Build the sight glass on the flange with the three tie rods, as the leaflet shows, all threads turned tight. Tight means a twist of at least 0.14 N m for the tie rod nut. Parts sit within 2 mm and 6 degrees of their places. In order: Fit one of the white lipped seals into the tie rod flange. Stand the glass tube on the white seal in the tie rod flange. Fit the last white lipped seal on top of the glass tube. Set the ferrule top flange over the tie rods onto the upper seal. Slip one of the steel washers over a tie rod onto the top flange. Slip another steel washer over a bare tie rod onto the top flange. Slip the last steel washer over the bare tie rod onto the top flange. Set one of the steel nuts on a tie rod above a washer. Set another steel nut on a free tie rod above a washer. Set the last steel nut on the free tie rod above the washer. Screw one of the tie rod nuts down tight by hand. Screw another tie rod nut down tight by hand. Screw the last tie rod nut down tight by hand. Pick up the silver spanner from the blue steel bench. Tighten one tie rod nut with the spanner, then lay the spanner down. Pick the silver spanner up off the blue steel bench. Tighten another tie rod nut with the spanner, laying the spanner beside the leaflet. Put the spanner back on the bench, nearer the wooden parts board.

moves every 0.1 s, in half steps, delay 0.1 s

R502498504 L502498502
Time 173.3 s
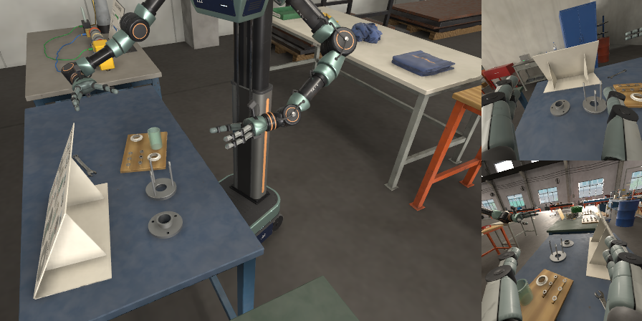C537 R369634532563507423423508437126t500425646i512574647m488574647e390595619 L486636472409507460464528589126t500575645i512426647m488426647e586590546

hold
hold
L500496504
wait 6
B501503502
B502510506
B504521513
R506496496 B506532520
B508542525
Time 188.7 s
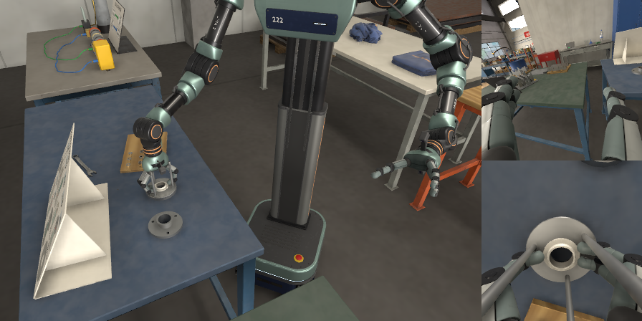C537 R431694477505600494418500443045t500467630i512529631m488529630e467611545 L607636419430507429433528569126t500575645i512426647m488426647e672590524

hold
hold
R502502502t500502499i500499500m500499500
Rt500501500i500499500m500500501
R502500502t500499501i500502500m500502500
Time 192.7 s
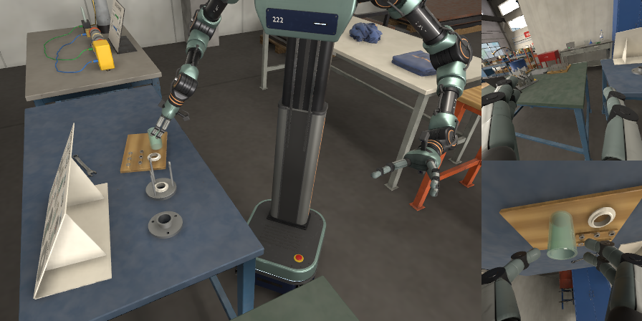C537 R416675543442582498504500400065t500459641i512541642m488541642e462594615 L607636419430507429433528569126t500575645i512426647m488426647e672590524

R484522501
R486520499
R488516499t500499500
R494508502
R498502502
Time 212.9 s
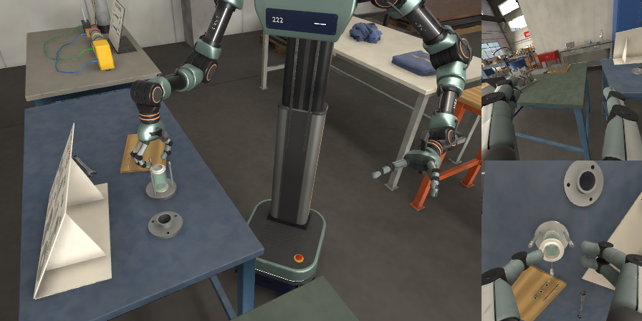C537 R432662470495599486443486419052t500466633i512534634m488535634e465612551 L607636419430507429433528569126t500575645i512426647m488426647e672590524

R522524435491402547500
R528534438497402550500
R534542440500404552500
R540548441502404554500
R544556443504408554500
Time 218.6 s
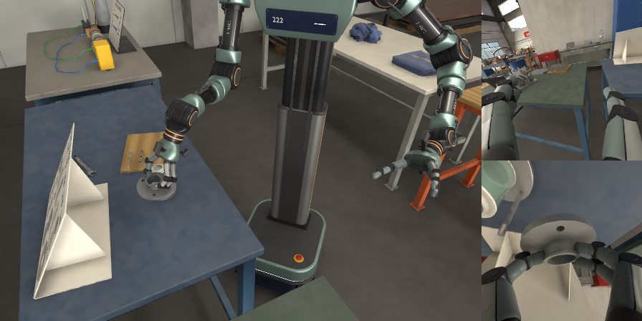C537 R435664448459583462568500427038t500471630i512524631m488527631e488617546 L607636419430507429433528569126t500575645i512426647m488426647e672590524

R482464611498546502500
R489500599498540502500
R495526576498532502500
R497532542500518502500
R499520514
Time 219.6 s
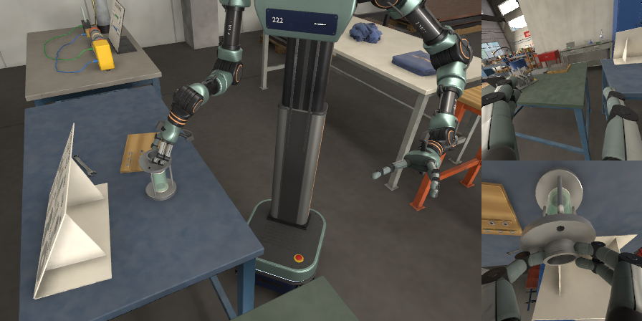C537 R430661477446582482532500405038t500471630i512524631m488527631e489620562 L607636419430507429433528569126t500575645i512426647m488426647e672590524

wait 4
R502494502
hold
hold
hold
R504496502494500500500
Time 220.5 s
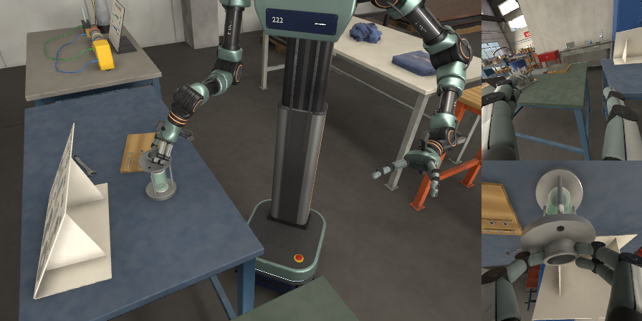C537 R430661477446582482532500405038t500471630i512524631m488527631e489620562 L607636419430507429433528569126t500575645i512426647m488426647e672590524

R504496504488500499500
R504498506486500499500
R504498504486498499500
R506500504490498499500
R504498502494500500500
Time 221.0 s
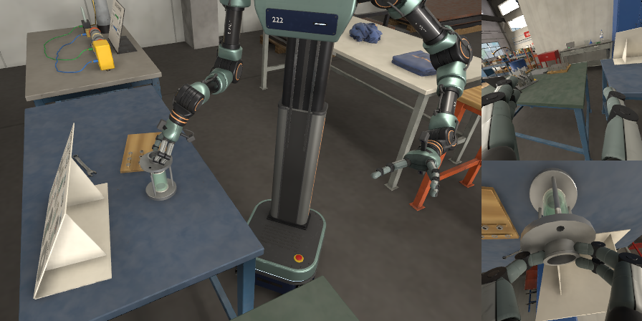C537 R430662477446580473533490406038t500471630i512524631m488527631e489620567 L607636419430507429433528569126t500575645i512426647m488426647e672590524

R502498502
R502498502498500500500
hold
hold
hold
hold
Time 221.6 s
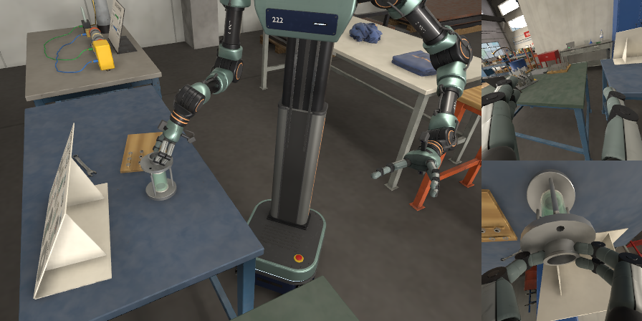C537 R431662477446579471532488406038t500471630i512524631m488527631e489620569 L607636419430507429433528569126t500575645i512426647m488426647e672590524

R500494502
R500494502498500500500
hold
R500494504
hold
hold
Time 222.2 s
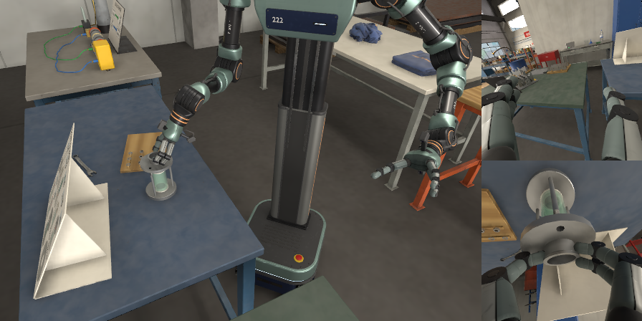C537 R430662477447579471532487406038t500471630i512524631m488527631e489620569 L607636419430507429433528569126t500575645i512426647m488426647e672590524

R502498504
R500500504
R500504504
R502506502
R502510502
R502510502t500520488i500482490m500483494
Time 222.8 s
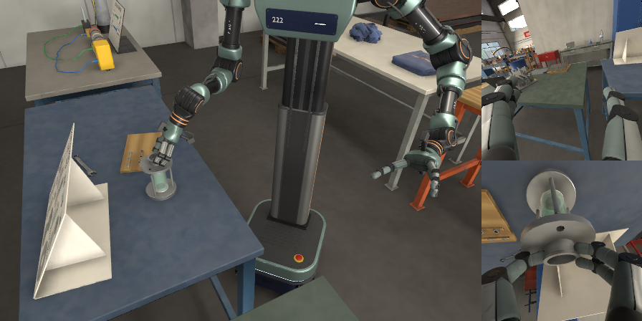C537 R430664477446579471533487406038t500471630i512524631m488527631e489620569 L607636419430507429433528569126t500575645i512426647m488426647e672590524

R502508502
R502506504
R502506504
R502504502
R502500502
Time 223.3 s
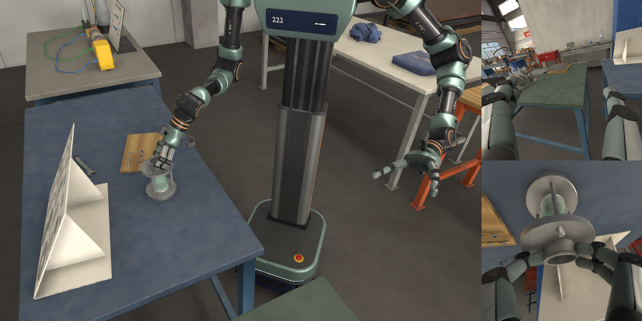C537 R430668477446579471532487406038t500471630i512524631m488527631e490620569 L607636419430507429433528569126t500575645i512426647m488426647e672590524

hold
hold
R500500502t500511495i500490496m500491498
Rt500499500i500499500m500499500
Rt500498500i500502500m500501500
R500500504t500497500i500503500m500503500
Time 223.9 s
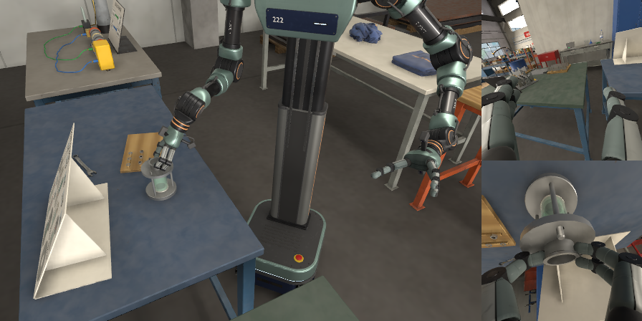C537 R430668477446579470533487406038t500470631i512524631m488527631e490620569 L607636419430507429433528569126t500575645i512426647m488426647e672590524

Rt500497499i500505500m500505500
Rt500494501i500510502m500509504
Rt500492507i500511506m500509507
Rt500496505
Rt500499503m500502502
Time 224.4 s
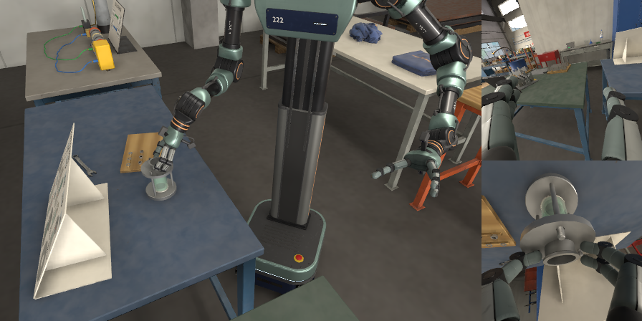C537 R430668477446579471533487406056t500463633i512535635m488537636e489620569 L607636419430507429433528569126t500575645i512426647m488426647e672590524

Rt500500501
hold
Rt500499500i500499500
R504498504
R511486509t500497501
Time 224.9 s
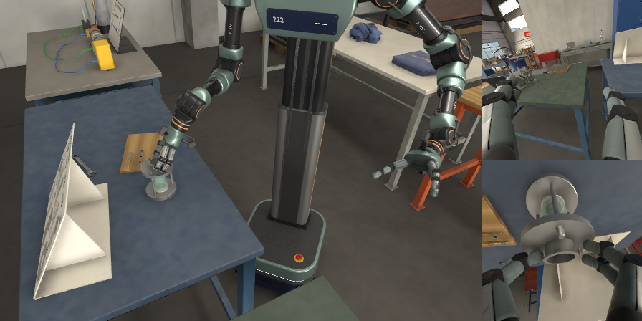C537 R430668477446579471533488406055t500465634i512538637m488537637e490620569 L607636419430507429433528569126t500575645i512426647m488426647e672590524

R517474513t500497501
R519468515
R515474511t500500501
R508486507t500500501
hold
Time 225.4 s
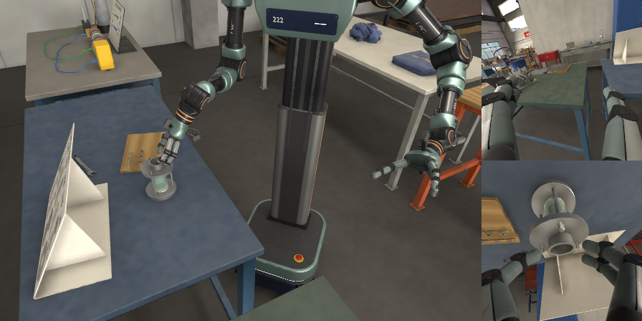C537 R434662479447579471533487406058t500462635i512537637m488537637e493620571 L607636419430507429433528569126t500575645i512426647m488426647e672590524

hold
hold
hold
R479476509511496487500t500502497i500496494m500496494
R457460519522490475500t500512493i500488493m500488493
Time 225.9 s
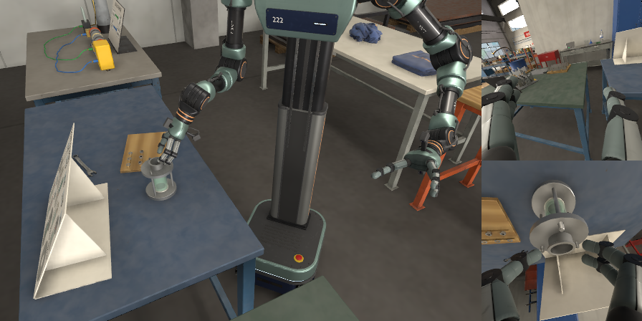C537 R435662480448580472533488406058t500462636i512537637m488537637e493620571 L607636419430507429433528569126t500575645i512426647m488426647e672590524

R431476537528492466500i500489494m500488495
R412508556531496460500t500509496i500490498m500489498
R403524568527504462500m500495500
R399528575523512463500t500502500i500495500m500495500
R407542576514516467500t500503500i500495500m500496500
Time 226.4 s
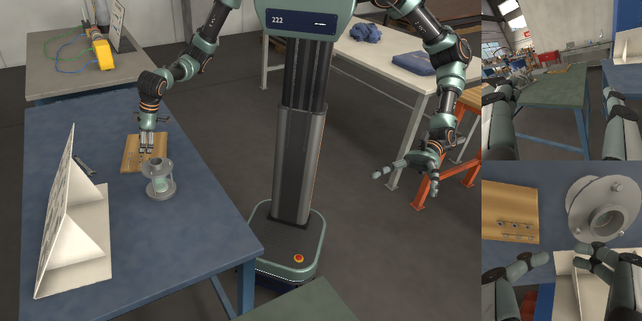C537 R414662493476597492533501406032t500474629i512523631m488523631e460611571 L606636419430507429433528569126t500575645i512426647m488426647e672590524

R419558567508518470500t500506499i500499499m500499499
R432574555504518476500t500511496i500495497m500495497
R443584544501518482500t500502500i500499500m500499500
R464584530501512490500t500504498i500493498m500493498
R481576517500506494500t500497502i500501501m500501501
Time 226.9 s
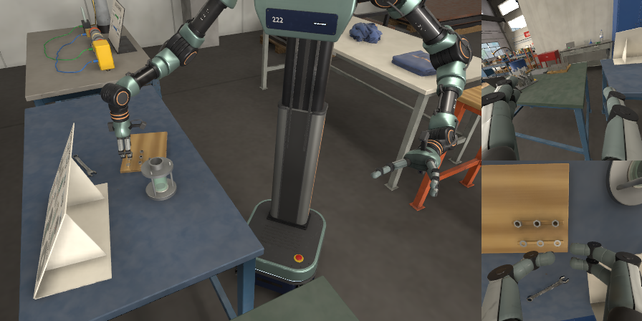C537 R395680508499600500517500402020t500481628i512519630m488519629e446601568 L607636419430507429434528569126t500575645i512426647m488426647e672590524

R495550508t500502499i500497499m500497499
R502528504t500498502i500503502m500503502
R502512504i500502501
R502504502m500502501
hold
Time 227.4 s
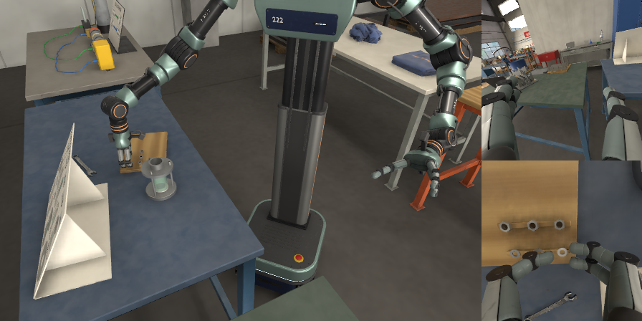C537 R394691509501600500516500401021t500480629i512518630m488518631e447602560 L607636419430507429433528569126t500575645i512426647m488426647e672590524

hold
hold
hold
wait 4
R496504504
R494508504
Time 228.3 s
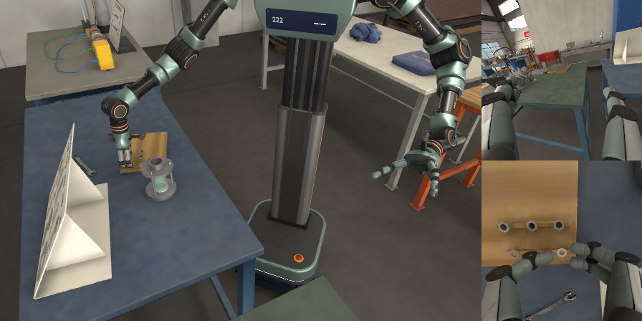C537 R394691509500600500516500401022t500480629i512519630m488519630e447602560 L607636419430507429433528569126t500575645i512426647m488426647e672590524

R496512504
R500512504
hold
R502500500
hold
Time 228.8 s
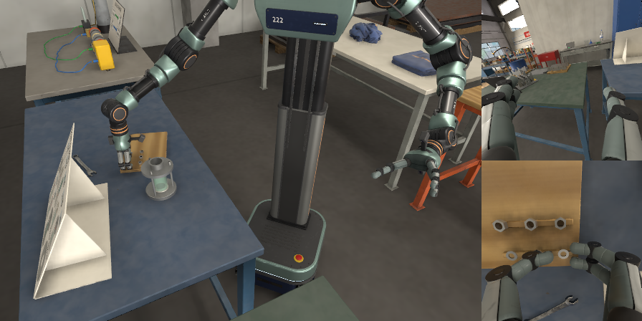C537 R393693509500600500516500401022t500480629i512519630m488519630e447602557 L607636419430507429433528569126t500575645i512426647m488426647e672590524

hold
Rt500505500i500496500m500496500
R500500502t500506500i500495500m500495500
Ri500495500
Rt500503501i500495500m500495500
Rt500502501i500495500m500495500
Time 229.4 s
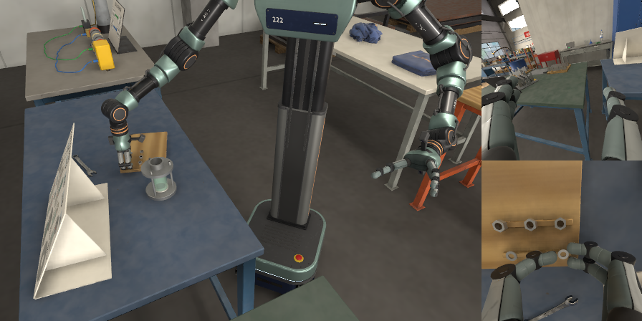C537 R393694509500600500516500401012t500485629i512514630m488514630e447602557 L607636419430507429433528569126t500575645i512426647m488426647e672590524

Rt500502501i500495500m500495500
Rt500503500i500495500m500495500
Rt500504500i500495500m500495500
Rt500499500i500495500m500495500
Rt500500499i500499499m500499499
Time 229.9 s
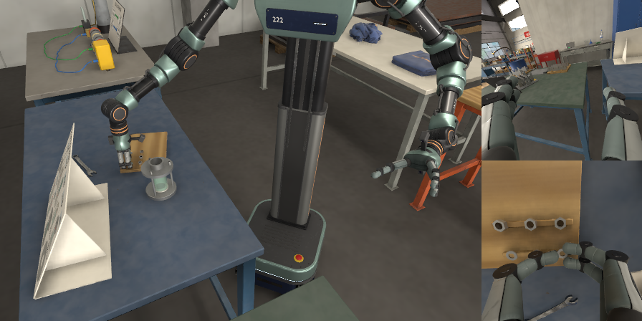C537 R393693509500600500516500401005t500487630i512509631m488509631e447602557 L607636419430507429433528569126t500575645i512426647m488426647e672590524

Rt500502498i500498498m500498498
Rt500504498
Ri500497498m500497498
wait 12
R500496502
R500490502
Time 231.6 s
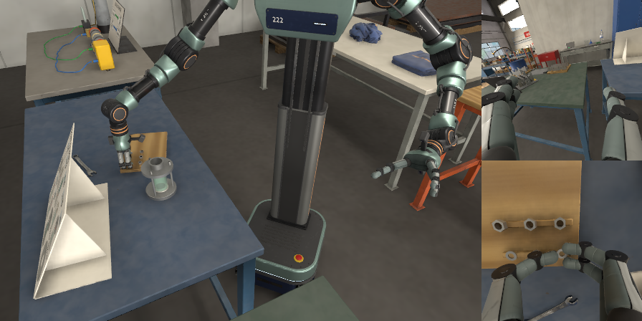C537 R393693509500600500516500401005t500487629i512509631m488508631e447602557 L607636419430507429433528569126t500575645i512426647m488426647e672590524

R500484502
R502478502
R506464498
R515452491498496500500
R534438474500488498500
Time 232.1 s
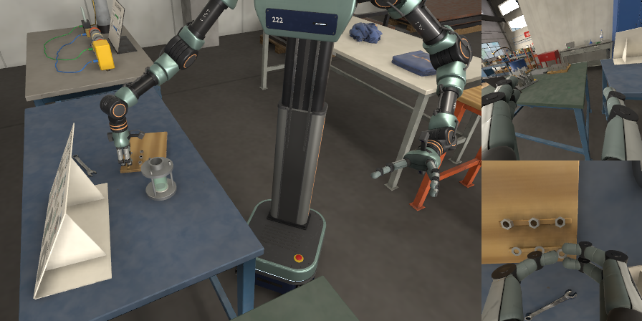C537 R394689509500600500516500401005t500486630i512508631m488508631e447602561 L607636419430507429433528569126t500575645i512426647m488426647e672590524

R557430458502482496500
R576428445502478496500
R584432442500474496500
R592436440500474498500
R596444440500474498500
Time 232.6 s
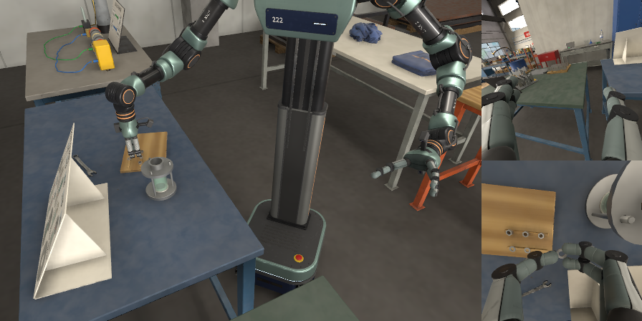C537 R407673499502600501530500405005t500486630i512508631m488508630e450604564 L607636419430507429433528569126t500575645i512426647m488426647e672590524

R600454443500474500500
R602466447500474502500
R593492458498480502500
R574518471498486502500
R541526487498492502500
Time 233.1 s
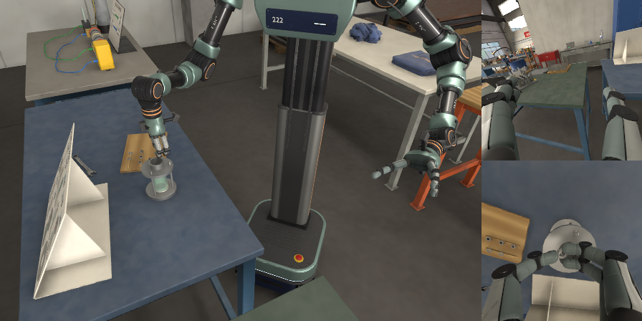C537 R435661483501600501553500415005t500486630i512508631m488508630e465613555 L607636419430507429433528569126t500575645i512426647m488426647e672590524

R516522497
R500512502
R498506502
hold
hold
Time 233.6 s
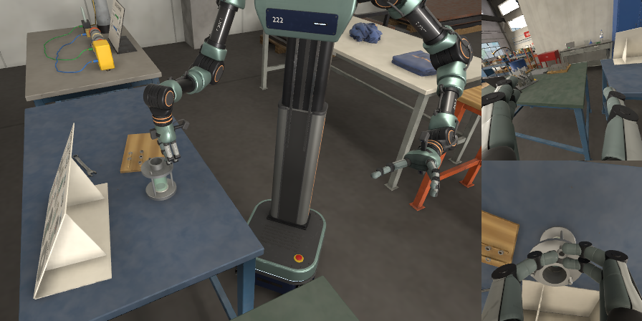C537 R441666480500600500556500417005t500486630i512508631m488508630e471615554 L607636419430507429433528569126t500575645i512426647m488426647e672590524

hold
R498502502
R498506502
R498506502
R500504502
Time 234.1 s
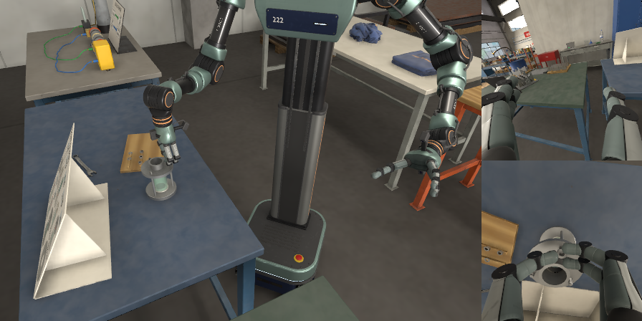C537 R441667480500600500556500417005t500486630i512508631m488508630e471615554 L607636419430507429433528569126t500575645i512426647m488426647e672590524

hold
R500500502
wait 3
R500500502
hold
R502504502
R500506502
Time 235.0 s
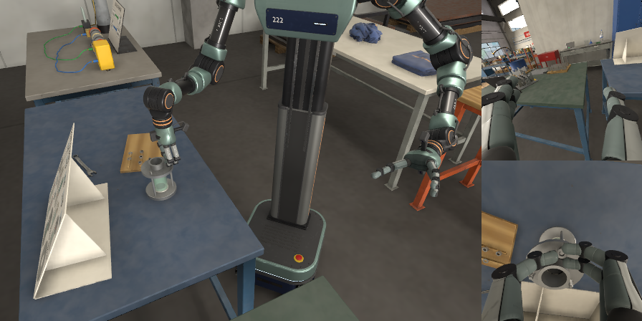C537 R440668480500600500556500417005t500486630i512508631m488508630e471615554 L607636419430507429433528569126t500575645i512426647m488426647e672590524

R500506502
hold
R500502502
hold
hold
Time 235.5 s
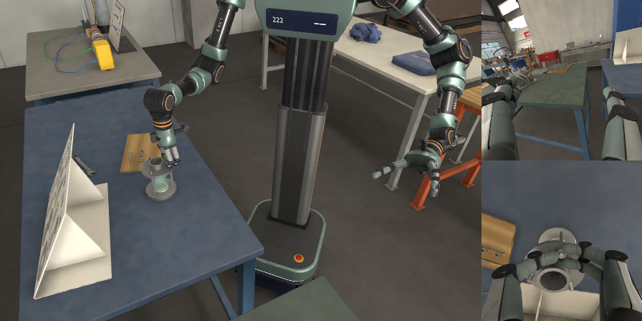C537 R441669480500600500556500417005t500486630i512508631m488508630e472615554 L607636419430507429433528569126t500575645i512426647m488426647e672590524

hold
Rt500503498i500498499m500499499
Rt500499499i500503500m500504500
Rt500495500i500509500m500509500
Rt500493501i500510500m500511500
Rt500494500
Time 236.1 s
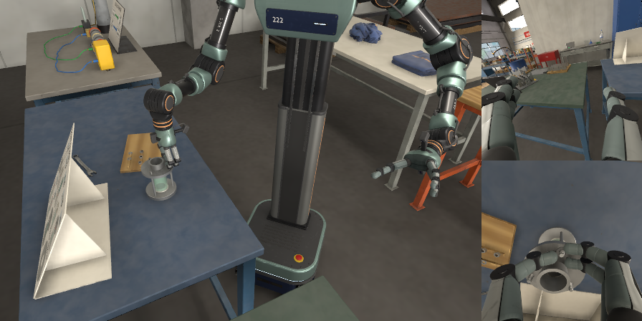C537 R441670480500600500556500417012t500484629i512513630m488513630e472615554 L607636419430507429433528569126t500575645i512426647m488426647e672590524

Rt500497500
Ri500502500
hold
R500488502
R500470504500502500500
R491460509500522498500
